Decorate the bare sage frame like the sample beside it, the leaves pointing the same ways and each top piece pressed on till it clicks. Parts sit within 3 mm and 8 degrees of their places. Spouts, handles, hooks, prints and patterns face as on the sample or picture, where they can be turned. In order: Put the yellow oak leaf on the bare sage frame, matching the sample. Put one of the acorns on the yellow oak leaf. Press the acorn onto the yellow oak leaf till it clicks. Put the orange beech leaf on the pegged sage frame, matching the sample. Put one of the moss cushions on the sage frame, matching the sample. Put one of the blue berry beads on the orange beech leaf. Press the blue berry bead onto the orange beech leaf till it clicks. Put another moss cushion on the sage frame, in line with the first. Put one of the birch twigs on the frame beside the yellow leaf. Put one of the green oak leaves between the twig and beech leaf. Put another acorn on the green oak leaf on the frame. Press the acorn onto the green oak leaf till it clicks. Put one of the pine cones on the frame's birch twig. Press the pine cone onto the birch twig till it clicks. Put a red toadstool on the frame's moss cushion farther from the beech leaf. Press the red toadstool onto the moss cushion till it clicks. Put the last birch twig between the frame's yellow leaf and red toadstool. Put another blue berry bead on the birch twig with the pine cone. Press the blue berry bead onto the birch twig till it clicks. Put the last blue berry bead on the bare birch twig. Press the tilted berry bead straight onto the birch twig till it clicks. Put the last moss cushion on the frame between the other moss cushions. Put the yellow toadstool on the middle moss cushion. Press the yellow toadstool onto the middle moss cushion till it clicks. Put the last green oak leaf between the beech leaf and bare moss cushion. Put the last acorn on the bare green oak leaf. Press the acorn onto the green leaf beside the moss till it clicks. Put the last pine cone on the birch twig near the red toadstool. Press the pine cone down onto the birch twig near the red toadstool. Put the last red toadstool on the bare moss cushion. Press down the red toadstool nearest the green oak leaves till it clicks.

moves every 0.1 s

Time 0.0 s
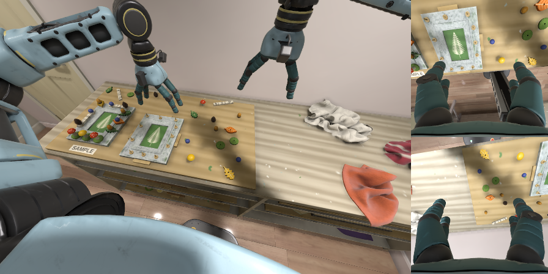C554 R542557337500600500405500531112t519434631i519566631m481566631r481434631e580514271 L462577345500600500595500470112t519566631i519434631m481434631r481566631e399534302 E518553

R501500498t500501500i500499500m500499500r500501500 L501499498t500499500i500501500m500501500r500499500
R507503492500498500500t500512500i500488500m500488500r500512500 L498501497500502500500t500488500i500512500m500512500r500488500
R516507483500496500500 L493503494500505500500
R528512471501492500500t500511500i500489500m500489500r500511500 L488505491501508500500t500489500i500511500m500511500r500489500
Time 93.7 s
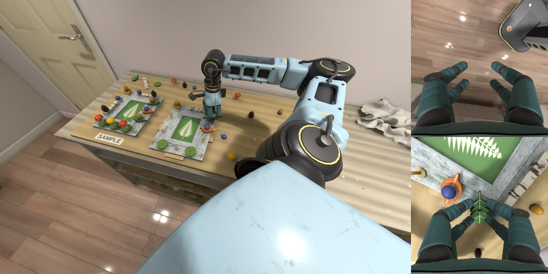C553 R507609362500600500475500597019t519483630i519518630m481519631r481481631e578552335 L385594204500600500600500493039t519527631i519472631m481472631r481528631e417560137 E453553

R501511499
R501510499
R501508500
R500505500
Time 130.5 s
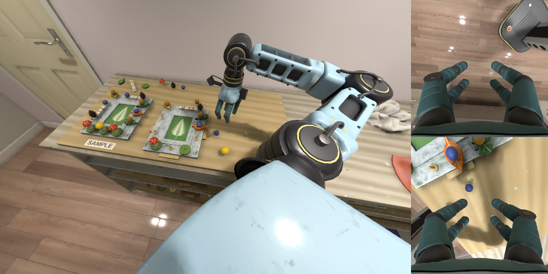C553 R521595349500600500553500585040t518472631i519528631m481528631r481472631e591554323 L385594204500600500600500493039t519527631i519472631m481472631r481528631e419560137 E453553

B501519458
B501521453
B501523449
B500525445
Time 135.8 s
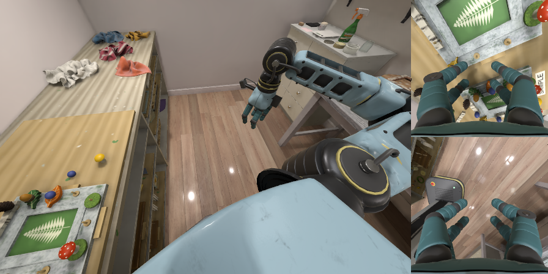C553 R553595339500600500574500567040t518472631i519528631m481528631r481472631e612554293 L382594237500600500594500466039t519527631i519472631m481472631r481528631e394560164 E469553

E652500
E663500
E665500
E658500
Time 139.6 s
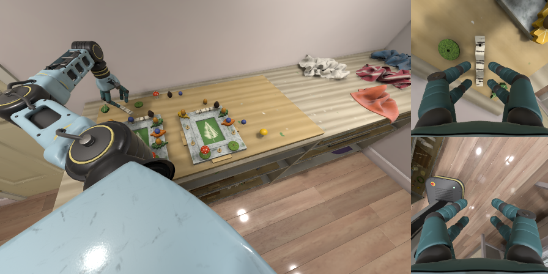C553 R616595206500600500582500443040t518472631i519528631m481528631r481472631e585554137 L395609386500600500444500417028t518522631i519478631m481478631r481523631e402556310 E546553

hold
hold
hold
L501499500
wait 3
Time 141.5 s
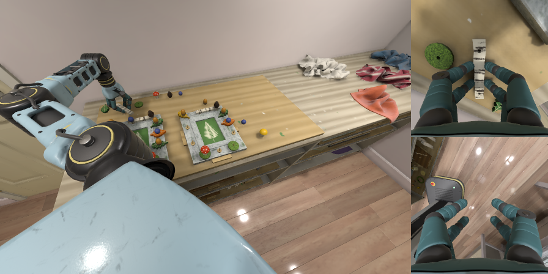C553 R616595206500600500582500443040t518472631i519528631m481528631r481472631e585554138 L395619386500600500444500417016t518516631i519484631m481484631r481516631e403557310 E546553

Lt500492497i500513495m500512496r500487495
L500499500m500511496r500488495
L501493499500501500500e500504499
L503485498500503500500e499503497
L509475494500511500500e496498492
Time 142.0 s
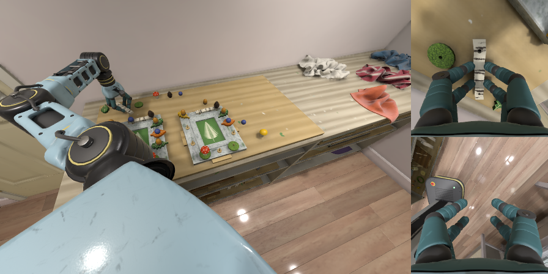C553 R616595206500600500582500443040t518472631i519528631m481528631r481472631e585554137 L396617386500600500443500418014t518515630i519485631m481485630r481515631e402558310 E546553

L515469491500519500500e495497491
L523471487500528500500
L527477485500534500500
L530483484500537500500
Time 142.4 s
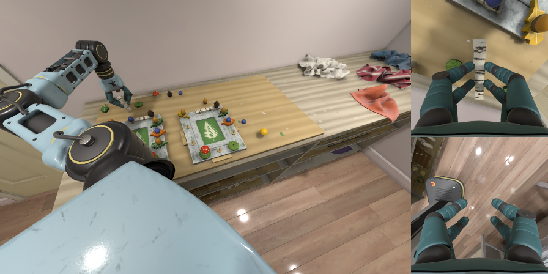C553 R616594206500600500582500443040t518472631i519528631m481528631r481472631e585554138 L403607382500600500421500439014t518515630i519485631m481485630r481515631e400556306 E546553

L531485484499538500500
L531487483499538500500
L531489483499539500500
L531492483500539499500e498503494
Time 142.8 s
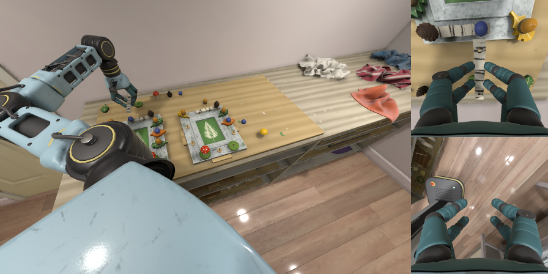C553 R616594206500600500582500443040t518472631i519528631m481528631r481472631e585554138 L414602377499600500402499481014t518515630i519485631m481485630r481515630e399555302 E546553

L531493483499538499500
L531493484499538499500
L531493484499538500500
L531493484500538500500
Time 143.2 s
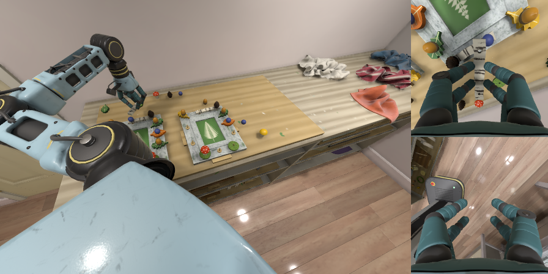C553 R616595206500600500582500443040t518472631i519528631m481528631r481472631e585554138 L423601372500600500403500522014t518515630i519485631m481485630r481515630e398556300 E546553

L531494483500538500500e500501500
L531495483499538499500e501503502
L531497484499538499500
L530499484499538499500
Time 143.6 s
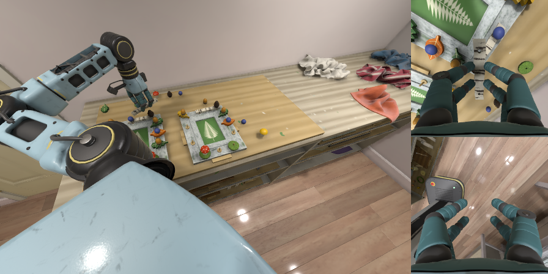C553 R616594206500600500582500443040t518472631i519528631m481528631r481472631e585554138 L434598366499600500424499565014t518515630i519485631m481485630r481515630e398556301 E546553

L530501484500537500500
L530501484500537500500
L531501484500537499500e503503507
L531501484499538499500
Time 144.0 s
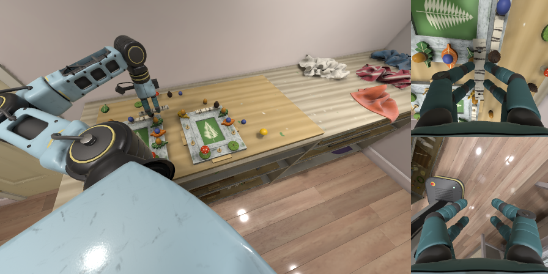C553 R616595206500600500582500443040t518472631i519528631m481528631r481472631e585554138 L447599360499600500467499594014t518515630i519485631m481485630r481515630e399555302 E546553

L530502484499538499500
L530502483500538500500
L530502483500538500500
L530503483500538499500
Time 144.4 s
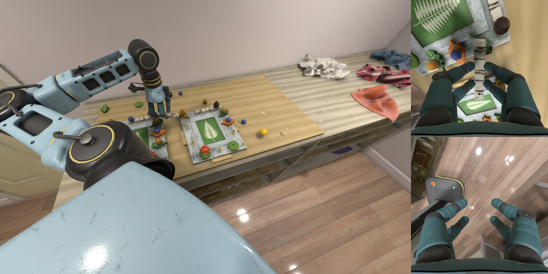C553 R616595206500600500582500443040t518472631i519528631m481528631r481472631e585554138 L458599354499600500514500599014t518515630i519485631m481485630r481515630e400555306 E546553

L530504484499537499500e506501514
L530506484499537499500e508501516
L530506484500537500500e511500519
L530507484500538500500
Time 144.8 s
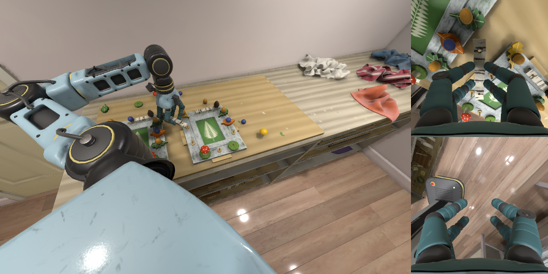C553 R616594206500600500582500443040t518472631i519528631m481528631r481472631e585554138 L469601349499600500557500582014t518515630i519485631m481485630r481515630e403555312 E546553

L530506484500538499500
L529506484500536499500
L527507485500534499500
L522509488500528500500i500512495r500490496
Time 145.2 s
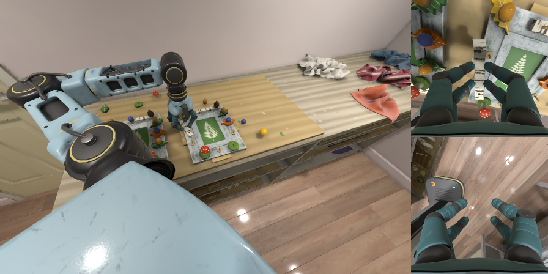C553 R616594206500600500582500443040t518472631i519528631m481528631r481472631e585554138 L479604343500600500587500549014t518515630i519485631m481485630r481515630e407553319 E546553

L516510491499521500500
L509507494499512499500
L503503497500505499500
hold
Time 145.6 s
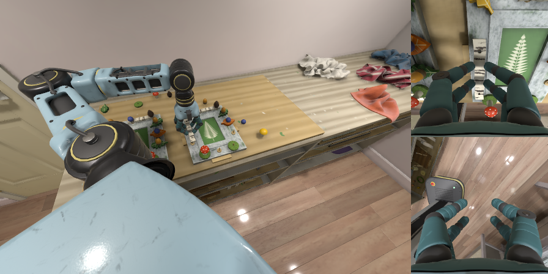C553 R616594206500600500582500443040t518472631i519528631m481528631r481472631e585554137 L484606341500600500595500531013t518515630i519485630m481485630r481515631e410553322 E546553

hold
hold
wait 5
L498502500
L497506501
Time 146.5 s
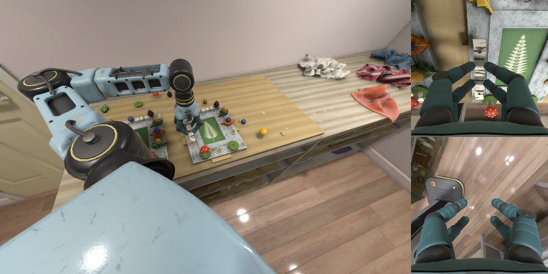C553 R616594206500600500582500443040t518472631i519528631m481528631r481472631e585554138 L484607341500600500595500531013t518515630i519485630m481485630r481515631e410553322 E546553

L497509500
L498510500
L499511499
L499511499
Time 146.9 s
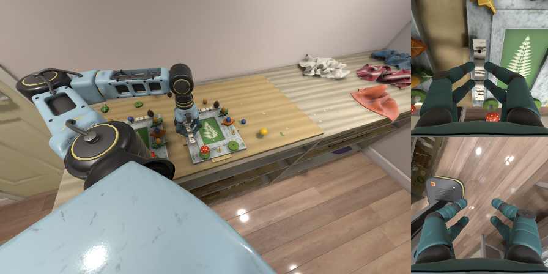C553 R616594206500600500582500443040t518472631i519528631m481528631r481472631e585554138 L483610341500600500595500531013t518515630i519485630m481485630r481515631e409553322 E546553

L499510499
L499508500
L499505499
hold
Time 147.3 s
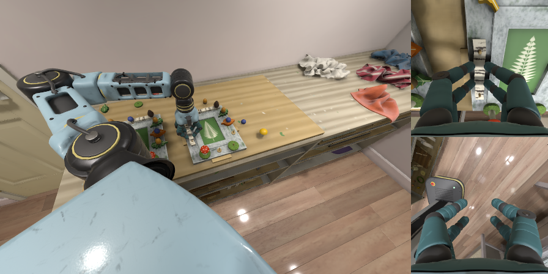C553 R616594206500600500582500443040t518472631i519528631m481528631r481472631e585554138 L483613341500600500595500531013t518515631i519485630m481485630r481515631e410553322 E546553

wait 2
Lt500495498i500509497m500508497r500492498
Lt500498499i500503499m500503499r500497499
Lt500501500i500499500m500499500r500501500
Lt500503500i500497500m500497500r500503500
L499500500t500503500i500496500m500496500r500503500
hold
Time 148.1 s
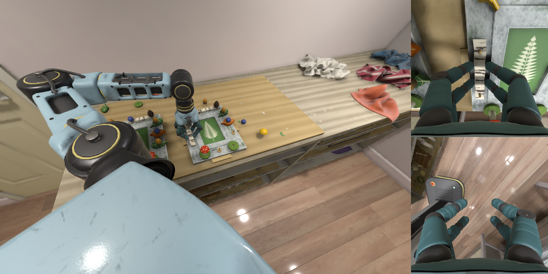C553 R616594206500600500582500443040t518472631i519528631m481528631r481472631e585554138 L483614341500600500595500531019t518518631i519483631m481483630r481518631e410553322 E546553

Lt500502500i500498500
Lr500501500
L500498499i500499500m500499500r500501500
L501490500500499500500t500501500r500501500
L505481501500498500500t500505500i500495500m500495500r500505500
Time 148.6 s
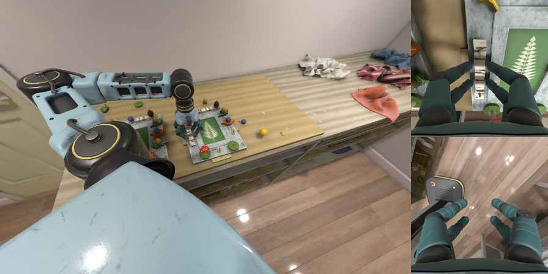C553 R616594206500600500582500443040t518472631i519528631m481528631r481472631e585554138 L483613341500600500595500531023t518520631i519480631m481480630r481520631e410553322 E546553

L517474505500495500500
L531472508500491500500
L545480512500487500500
L553490515500485500500
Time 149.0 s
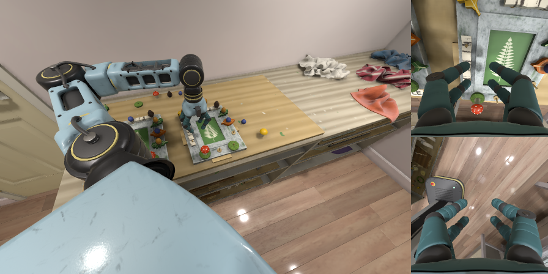C553 R616594206500600500582500443040t518472631i519528631m481528631r481472631e585554138 L493604344500600500591500540032t518524631i519476631m481476631r481524631e418552330 E546553

Re501500500 L558496516500483500500e555493537
L559498516500483499500e557492531
L560498516501483499500
L560499517501483499500
